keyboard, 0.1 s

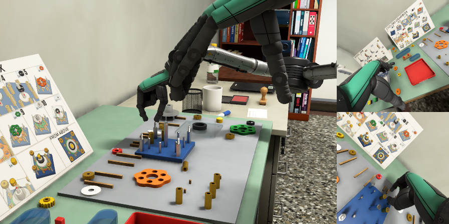R -45 309 1003, -3 100 3, -99 -3 16, 7, tips 15 31 124, 17 62 126, 7 45 62, -10 43 56, -22 42 51. L 74 101 434, 0 100 0, 98 0 -22, 96, tips 15 12 123, 21 -106 124, 4 -106 125, -13 -107 122, -28 -104 102. Base. Camera 408, 0 28 96, 100 -1 0

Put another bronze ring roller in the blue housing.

R> d6 r9 s9 thumb 0 -1 0 index 0 1 0 middle 0 -1 2 ring 0 -1 1 little 0 -1 2
